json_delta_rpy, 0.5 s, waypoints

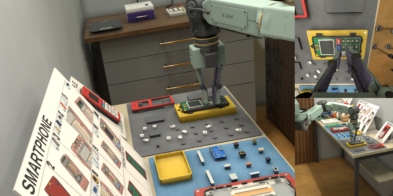R 652 -51 814, 0 0 -100, -100 -6 0, 15. Base. Camera 801 934 1259, 2 -92 -39, -99 4 -14

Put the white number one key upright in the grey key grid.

{"arm": {"position": {"x": -2.4, "y": 7.5, "z": 7.0}, "rotation": {"roll": 0.0, "pitch": 0.0, "yaw": 5.4}}, "base": {"forward": -0.1, "left": 0.0, "turn_left": 0.0}}
